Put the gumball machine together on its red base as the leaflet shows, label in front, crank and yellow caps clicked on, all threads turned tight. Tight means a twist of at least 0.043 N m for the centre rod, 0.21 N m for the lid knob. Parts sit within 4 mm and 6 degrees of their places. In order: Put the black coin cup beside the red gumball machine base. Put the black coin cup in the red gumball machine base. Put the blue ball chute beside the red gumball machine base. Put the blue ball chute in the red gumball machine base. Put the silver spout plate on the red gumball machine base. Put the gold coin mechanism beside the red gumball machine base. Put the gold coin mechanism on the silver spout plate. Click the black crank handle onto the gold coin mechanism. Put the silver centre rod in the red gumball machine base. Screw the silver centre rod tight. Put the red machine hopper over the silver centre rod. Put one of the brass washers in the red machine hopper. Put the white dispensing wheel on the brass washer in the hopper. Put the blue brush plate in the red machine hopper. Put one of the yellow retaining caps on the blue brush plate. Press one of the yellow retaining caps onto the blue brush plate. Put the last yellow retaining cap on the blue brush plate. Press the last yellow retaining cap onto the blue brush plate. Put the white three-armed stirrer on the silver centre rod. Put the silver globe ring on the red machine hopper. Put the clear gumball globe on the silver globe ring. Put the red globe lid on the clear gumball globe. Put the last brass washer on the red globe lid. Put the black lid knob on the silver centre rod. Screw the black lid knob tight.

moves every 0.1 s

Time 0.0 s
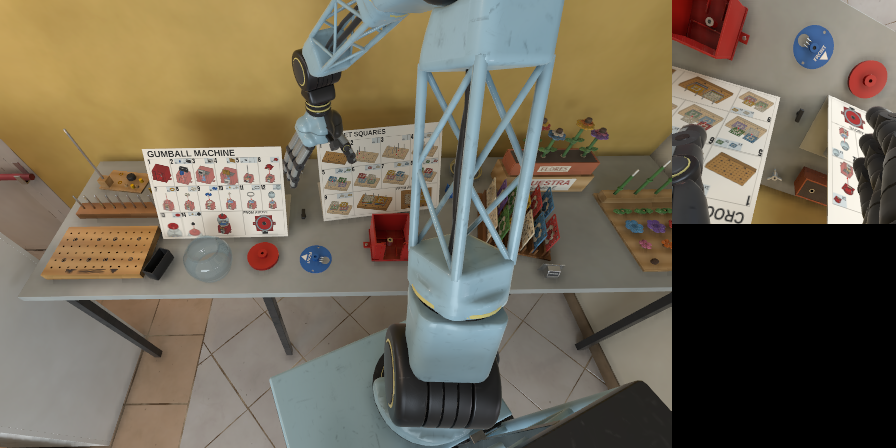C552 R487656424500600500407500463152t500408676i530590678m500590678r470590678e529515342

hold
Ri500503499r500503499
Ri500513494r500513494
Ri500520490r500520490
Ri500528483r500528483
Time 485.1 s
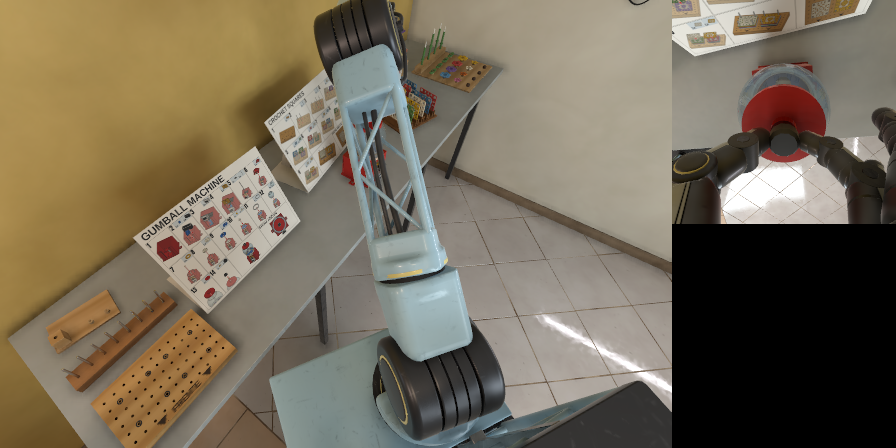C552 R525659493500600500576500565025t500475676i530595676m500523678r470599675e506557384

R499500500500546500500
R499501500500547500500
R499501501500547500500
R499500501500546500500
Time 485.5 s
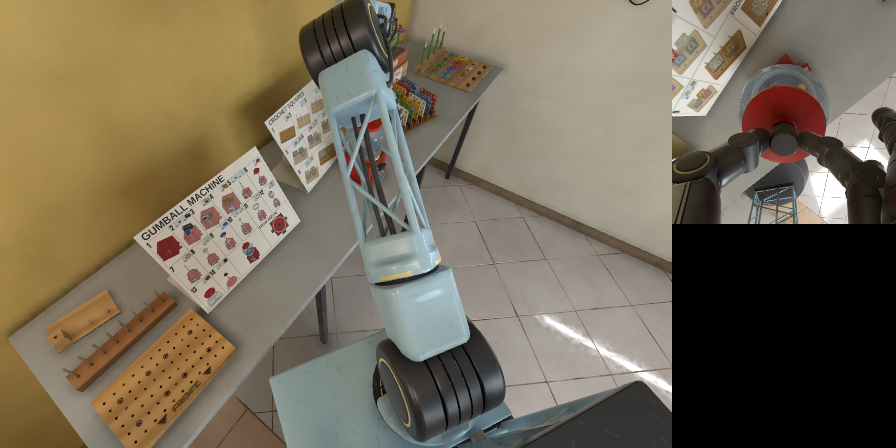C552 R525659493500600501600500503025t500475676i530595676m500523678r470599675e501559384

R500501501499546500500
R500501501499546500500e486512502
R500500501500546499500
R500501501500546499500
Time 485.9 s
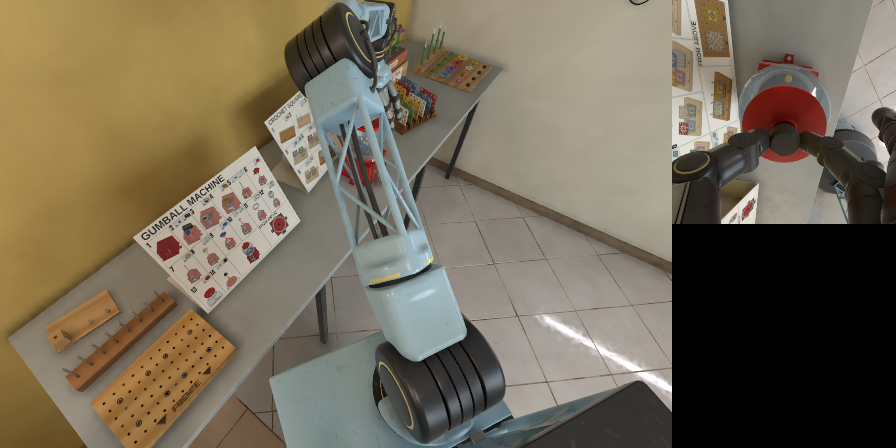C552 R525659493500600500581500441025t500475676i530595676m500523678r470599675e495563384

R501501501500546500500
R501501500500547500500
R501501500500547500500
R501501500499546500500e487515503
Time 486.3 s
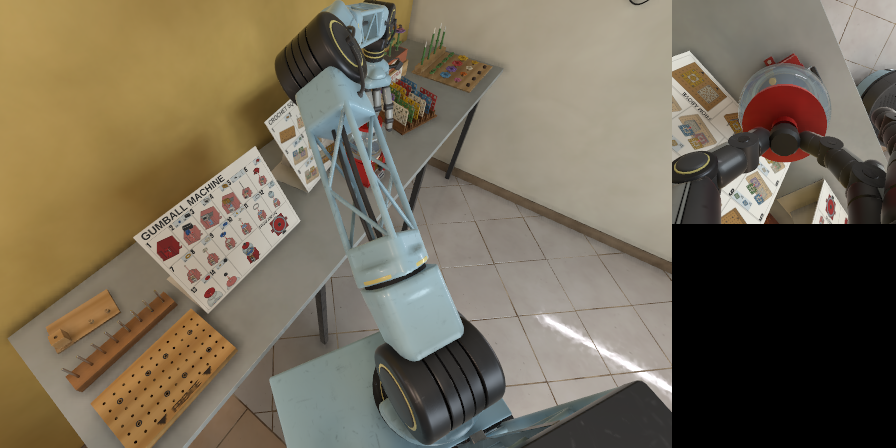C552 R525659493500600501527501404025t500475676i530595676m500523678r470599675e491566385

R502501500499533500500
R501501500500515500500
hold
hold
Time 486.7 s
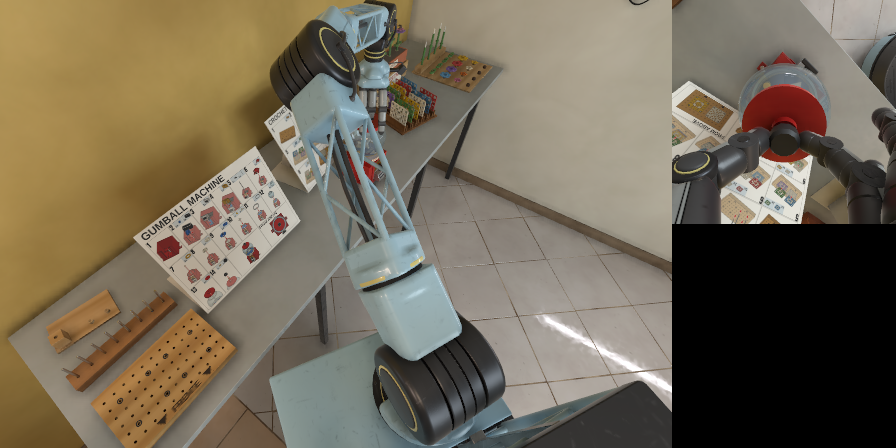C552 R525659493499600501505501400025t500475676i530595676m500523678r470599675e488569385

R501501500500490499500t500509497m500487496
R501500500500479499500t500504499m500494499e502499500
R501500500500467500500t500499500m500500501
R501501500500459500500m500501500
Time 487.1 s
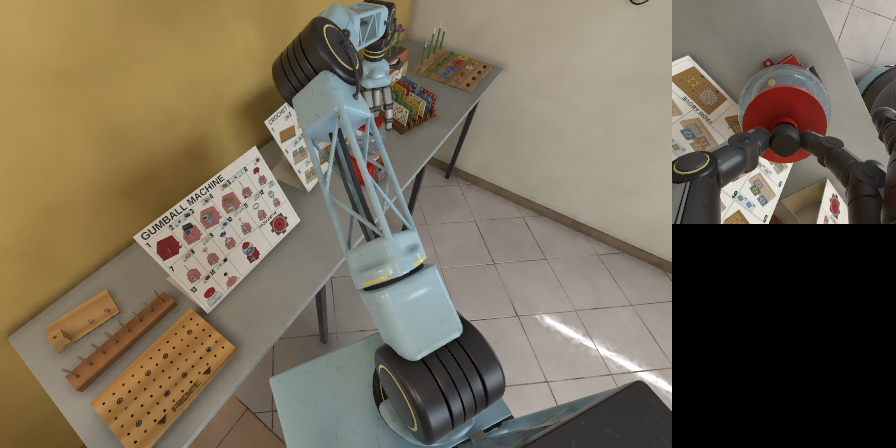C552 R525659493500600500538500408027t500475676i530595676m500525679r470599675e490568385

R501500500500455500500t500499500
R500500500500455500500t500499500m500501499
R499499500500456501500t500498500m500501500e509492499
R499500499500455501500t500494499i500505497m500505499r500505497
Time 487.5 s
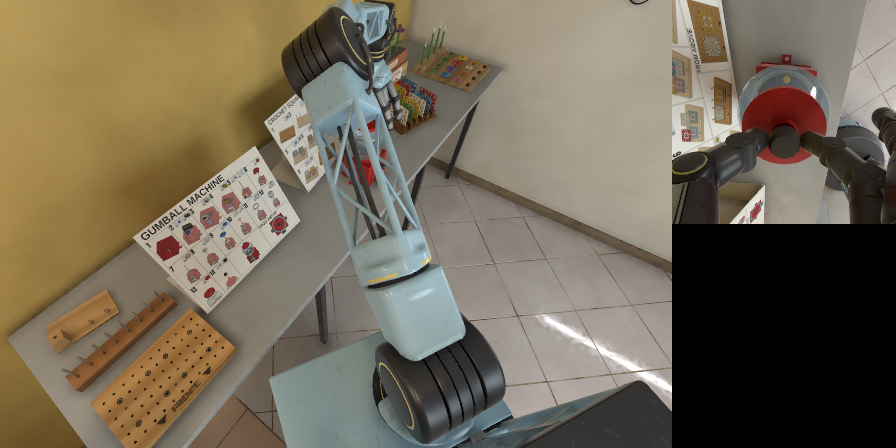C552 R525659493500600500586500449031t500472676i530595676m500526678r470599675e494565385

R500499499500454500500i500516492r500514491
R500499500501454500500t500496500i500517491m500503500r500519487
R500499500501454500500t500499500i500520487r500516489
R500500499500453500500i500515489r500513490
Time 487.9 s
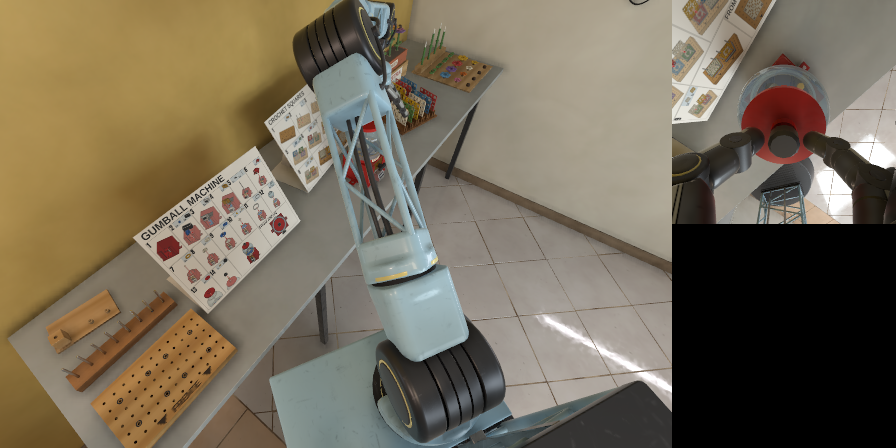C552 R525659493500600501599500514039t500468676i530616664m500530678r470618663e498561384

R500500500500453500500i500511491e512494500
R500500500500454501500i500506495r500505496
R500500500500454501500
R500499500500454500500r500501499
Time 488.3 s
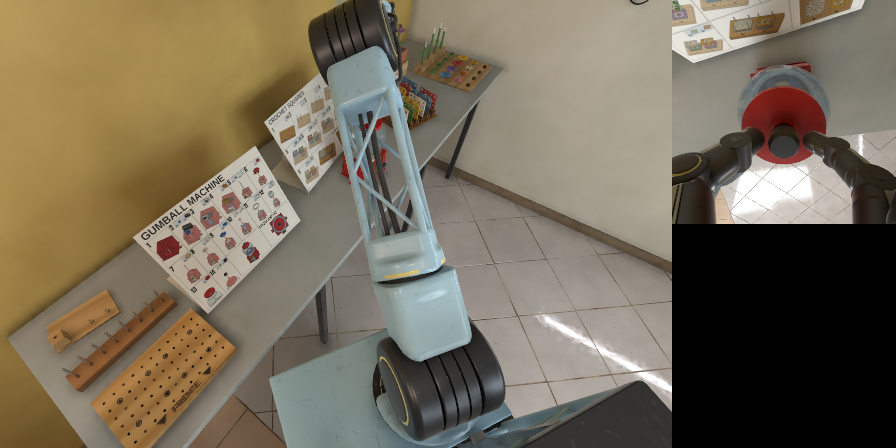C552 R525659493500600500569500573039t500468676i530624657m500530678r470625657e504558384

R500499500500454500500
R499500500500454500500
R500499499500453500500r500503497e511495499
R500499499500453500500
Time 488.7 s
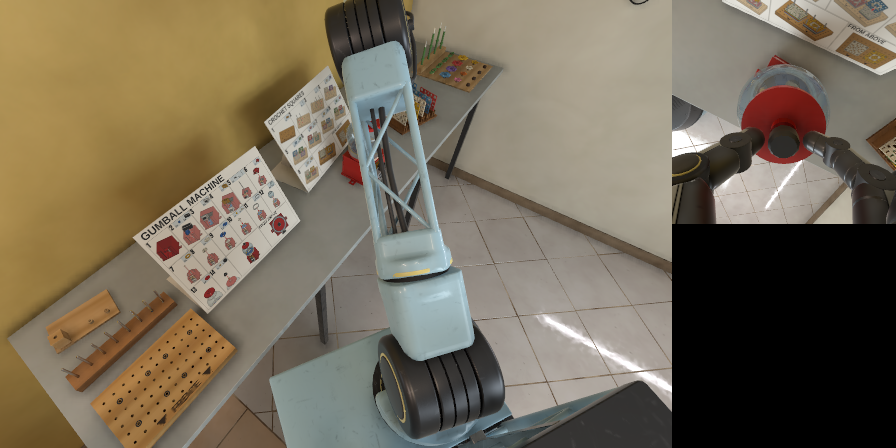C552 R525659493500600500508500600039t500468676i530624657m500530678r470621660e509556384

R500499500500454501500
R500500500500454501500
R501500500500454500500
R500500500501454500500r500504496
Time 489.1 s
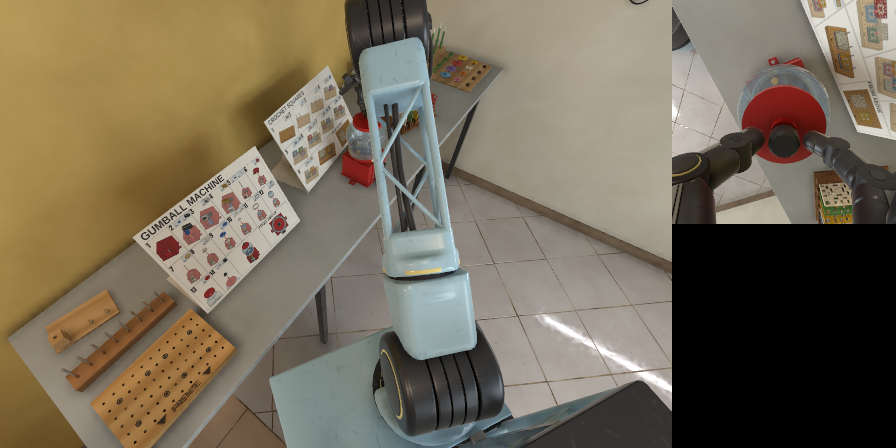C552 R525659493500600500445500583039t500468676i530624657m500530678r470622660e515554384

R499499500500454500500
R501499500500454500500
R500500500500453500500r500503497e512498500
R500500500500454500500
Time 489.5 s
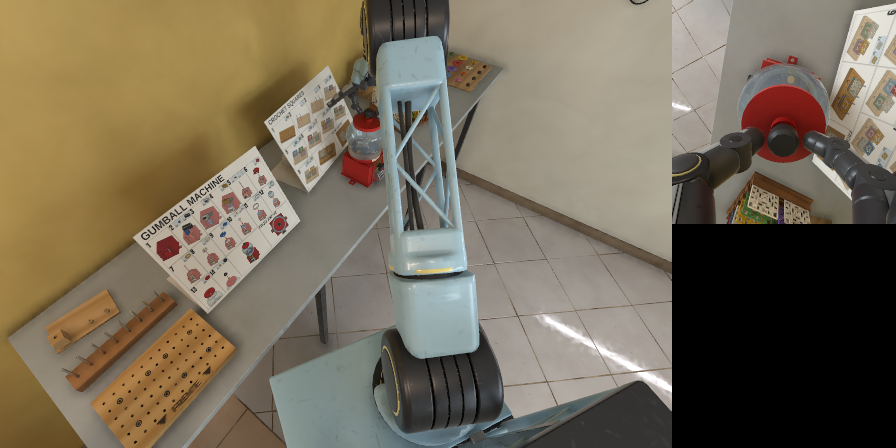C552 R525659493500600500405500531039t500468676i530624657m500530678r470622660e521553384

R500500500500454500500r500503497
R501500500500454501500
R500500500500454501500
R500499500500454500500
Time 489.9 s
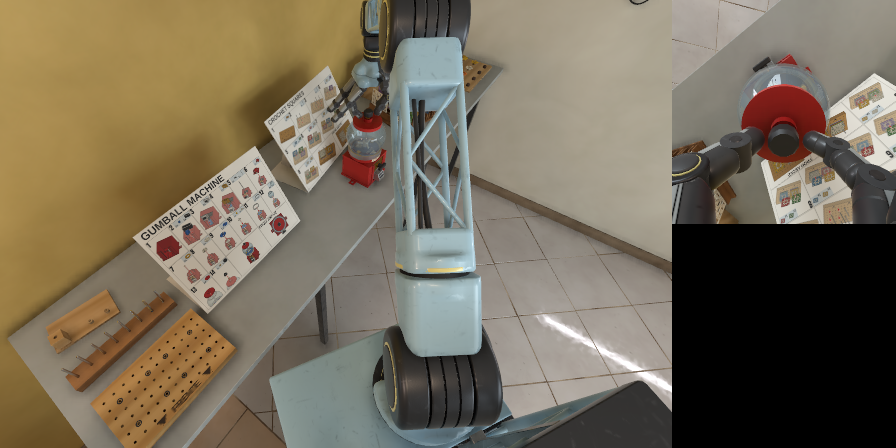C552 R525659493500600500406500465039t500468676i530624657m500530678r470621660e528553384

R500500500500453500500r500503497
R500500500500453500500
R500500500500454500500e512500500
R500499500500457500500r500503497
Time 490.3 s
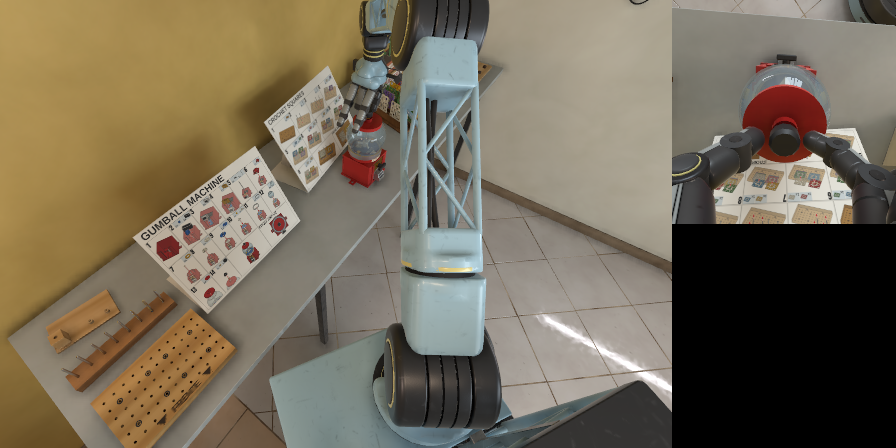C552 R525659493501600500448500415039t500468676i530624657m500530678r470620661e534553384

R499500499500472501500
Rr500503497
Rr500503497
Rr500503497
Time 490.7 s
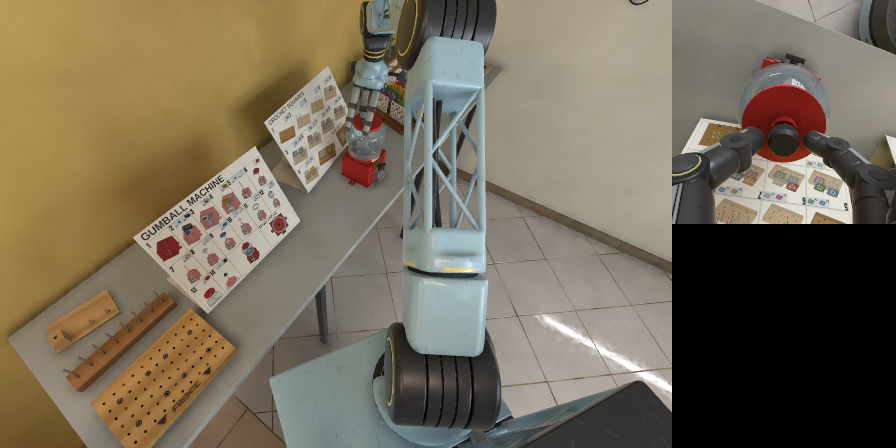C552 R525660493500600500463500407039t500468676i530624657m500530678r470618663e536553384

R500499500t500501500m500498500r500507494
Rt500505500m500495500
hold
Rt500505500m500495500r500503497
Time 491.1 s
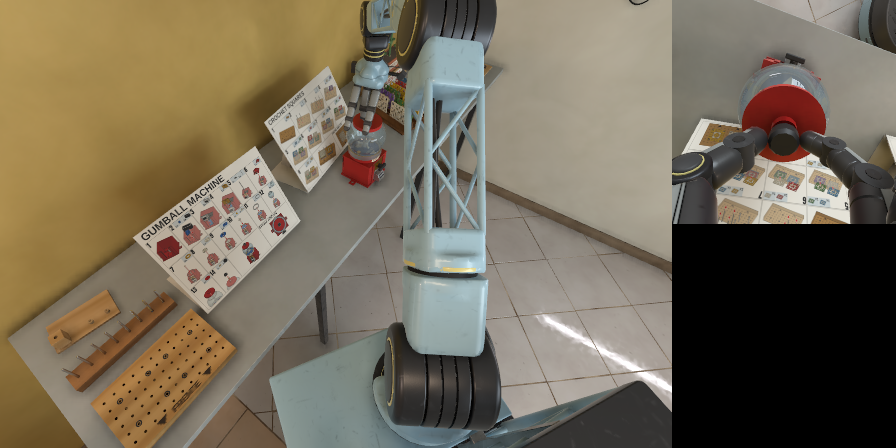C552 R525659493500600500463500407031t500472676i530624657m500526678r470624657e536553384

Rt500505500m500495500
Rt500505500m500495500
Rt500501500m500498499
Rt500504498i500497502m500492497r500497503
Rt500507497i500493506m500487495r500493506
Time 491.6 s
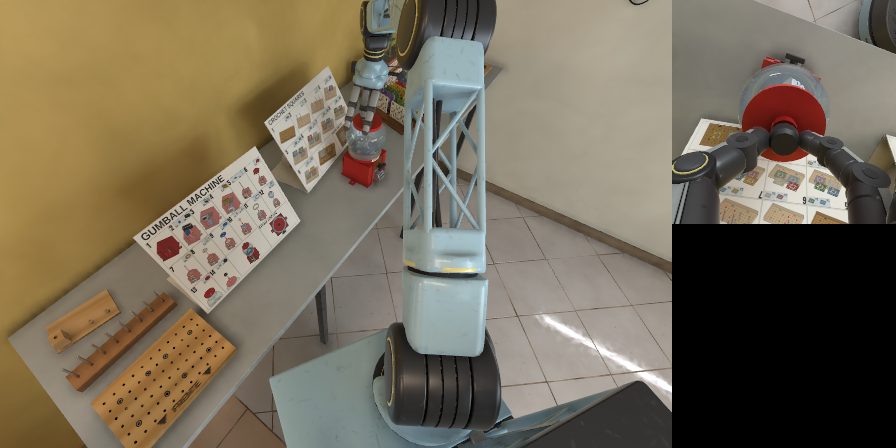C552 R525659493500600500463500407027t500474676i530624658m500524678r470624657e536553384

Rt500509497i500493506m500485495
R500500500500503500500t500509497i500492506r500492506
R500500500500519500500i500492506r500492506
R500500500500537499500i500492506r500492506
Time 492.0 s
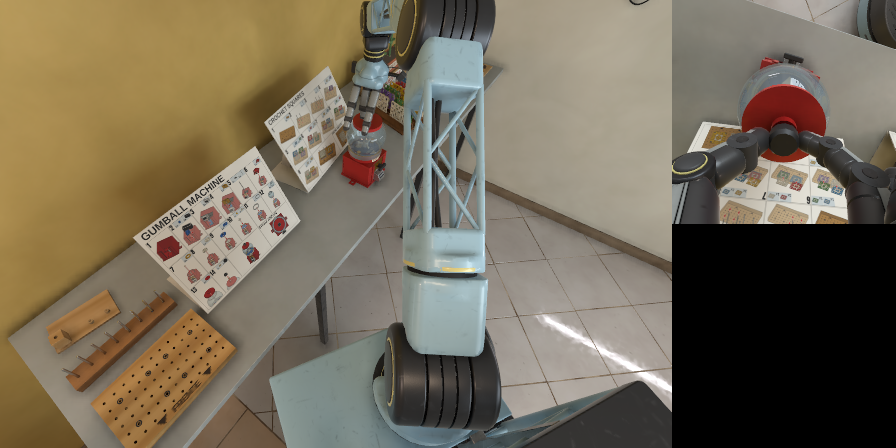C552 R525660493500600500453500411025t500475675i530614665m500522678r470615665e535553384

R499500500500547499500i500492505r500492505
R500500500500548500500i500492505r500492505
R500500500500548500500i500493504r500492505
R500500500500548500500i500492504r500492505e481500499
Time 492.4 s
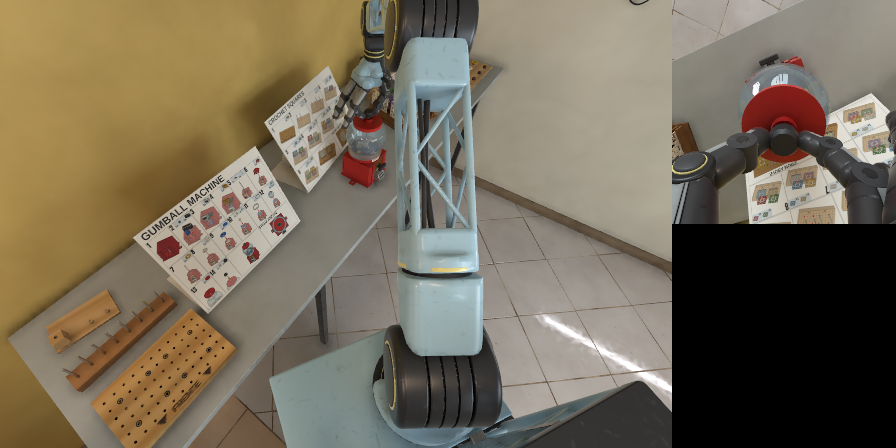C552 R525660493499600500408500460025t500475675i530605671m500522678r470605671e529553384

R500500500500548499500
R500500499500548499500i500494503
R500500499500549500500i500494503
R500500499500548500500
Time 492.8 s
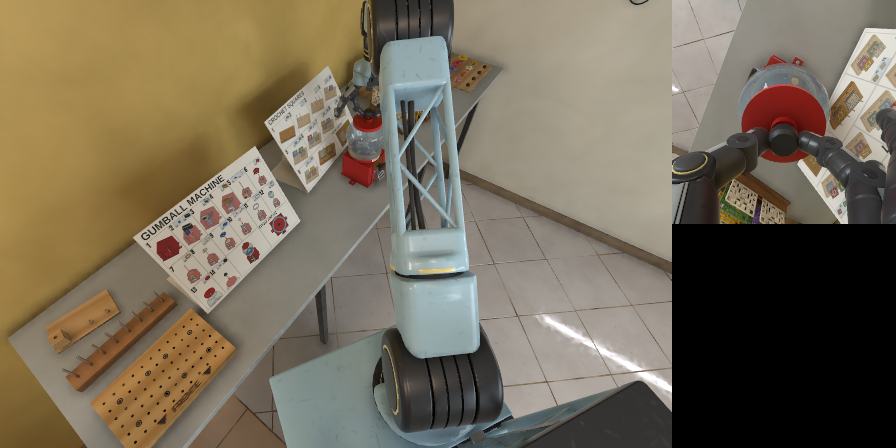C552 R525659493500600500404500529025t500475675i530597675m500522678r470600675e522553383

R500500499499547500500
R500500500499546500500
R500500499500546500500
R499500499500546499500
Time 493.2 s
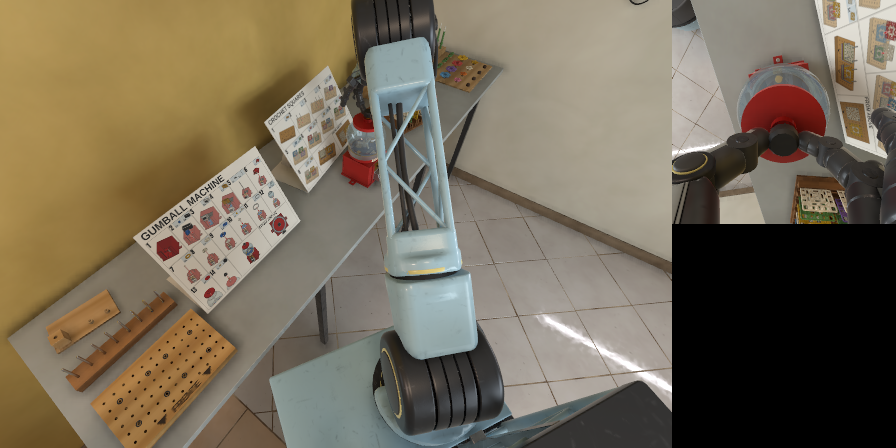C552 R525659493500600500443499582025t500475675i530595677m500522678r470600675e517554383

R499500499500547499500
R499501500499547500500e483506501
R499500499499546500500
R499501500500546500500
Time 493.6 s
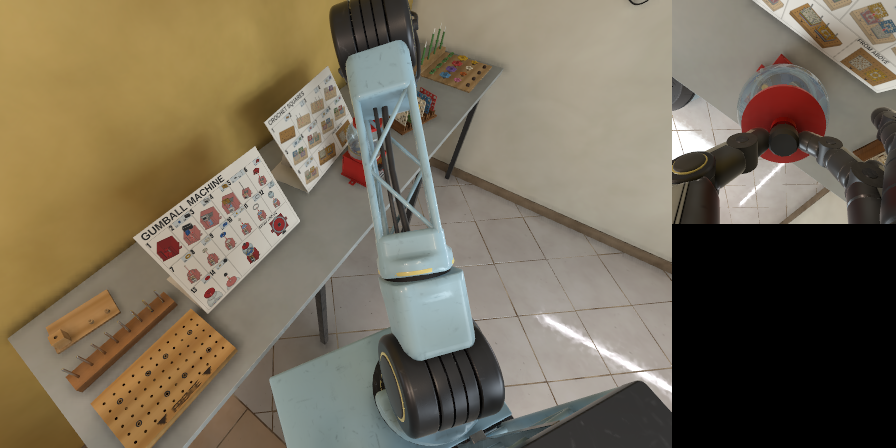C552 R525660493500600500507500600025t500475675i530595677m500522678r470600675e510556384

R499500500500546500500
R499500499500546500500
R499501500499546500500
R499500500499546500500
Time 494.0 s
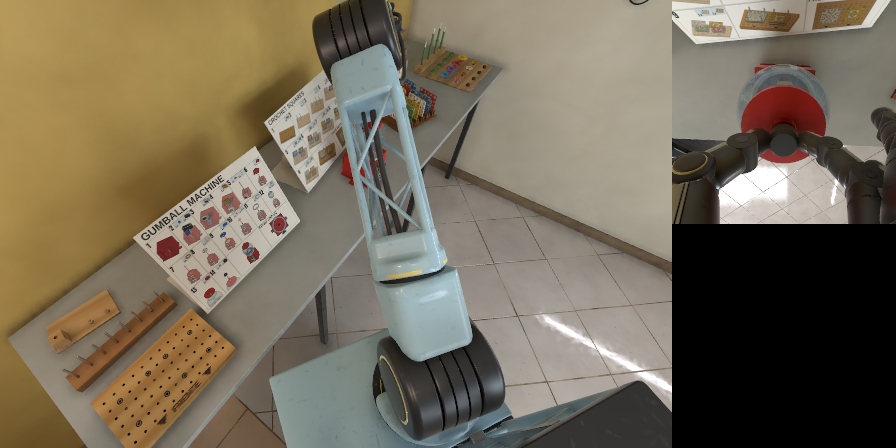C552 R525660493500600500567500574025t500475675i530595677m500522678r470600675e505558384

R499501500500546500500e484509501
R499501500500546500500
R499500500500547500500
R500501501499547500500
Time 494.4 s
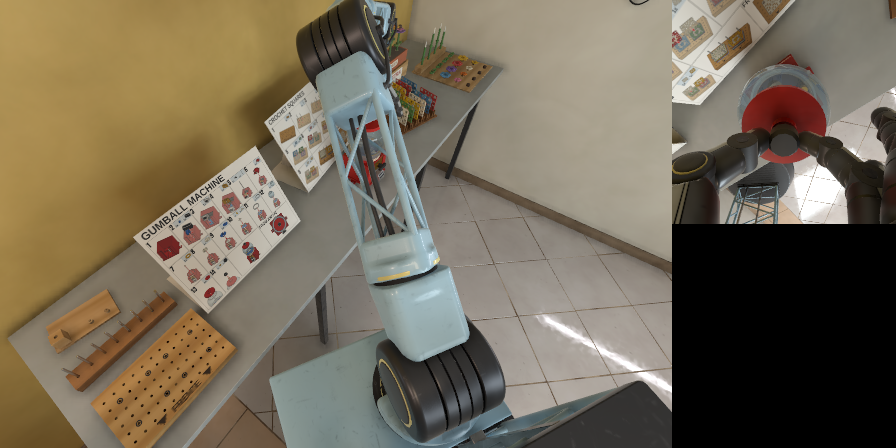C552 R525659493500600500599500517025t500475675i530595677m500522678r470600675e499561384

R500501500499546500500
R499501500500546500500
R500501500500546500500
R500501500500546500500e487511502
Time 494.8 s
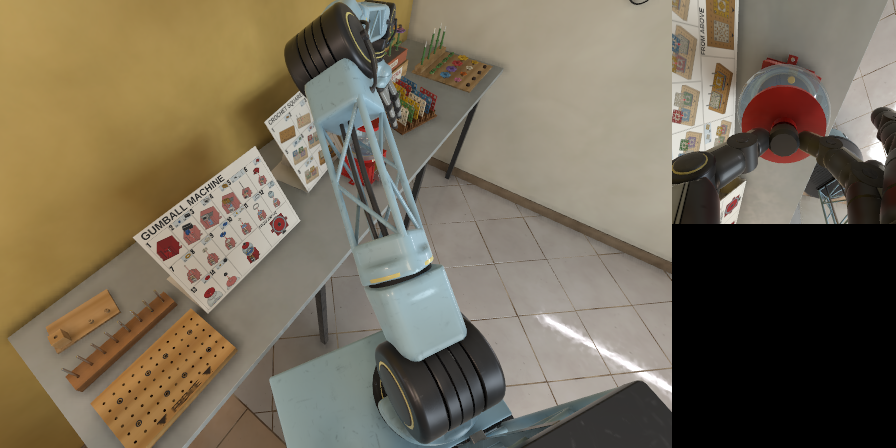C552 R525659493500600500588500452025t500475675i530595677m500522678r470600675e495564384

R500501501500546500500
R500501501500546500500
R500501500499546500500
R501501500499545500500e484518503
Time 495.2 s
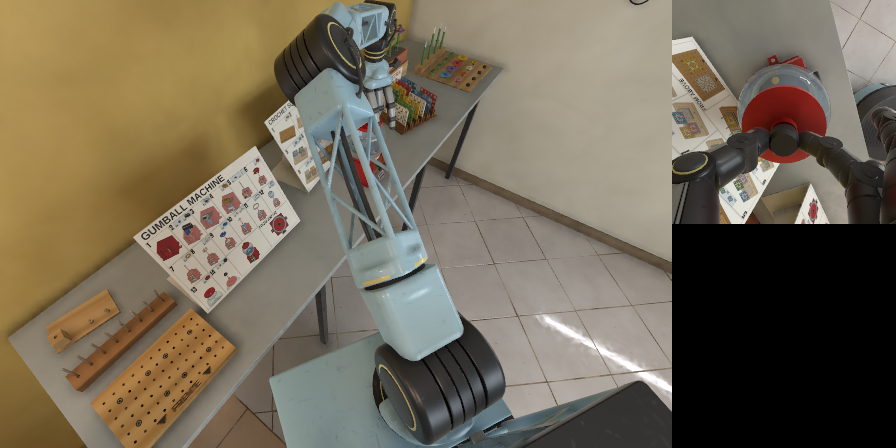C552 R525659493500600500540500408025t500475675i530595677m500522678r470600675e490568385

R501501500500538500500e479524504
R500501501500521499500
R501501500500507500500
hold
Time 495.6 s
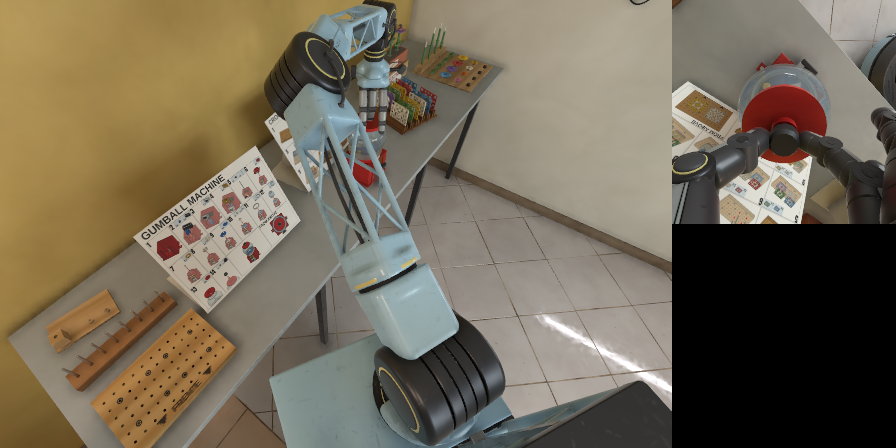C552 R525659493500600500505500400025t500475675i530595677m500522678r470600675e485574386

hold
R501501500500490499500t500505499m500492498
R501501500500479500500t500501500m500498500
R501501500500467500500t500499500m500501500
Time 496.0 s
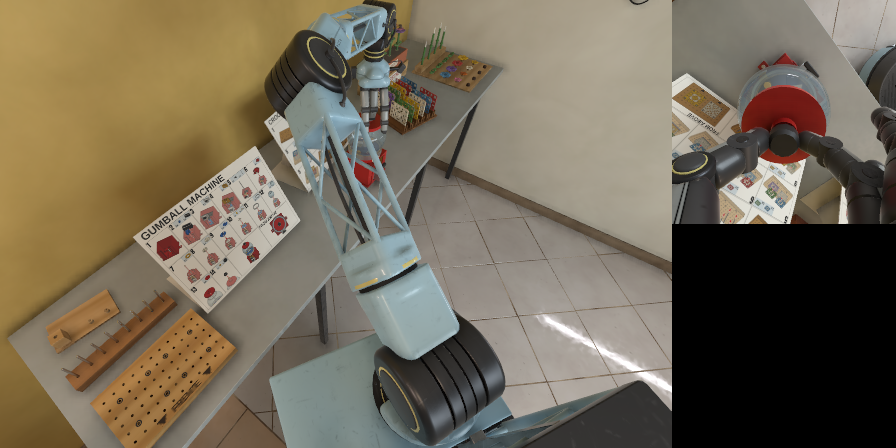C552 R525659493500600500519500402025t500474676i530595677m500523678r470600675e485573386

R501501500500459500500e506493499
R500500500501455500500t500499500m500501500
R499500500501455500500t500499500
R500499500500455500500t500496500m500503500
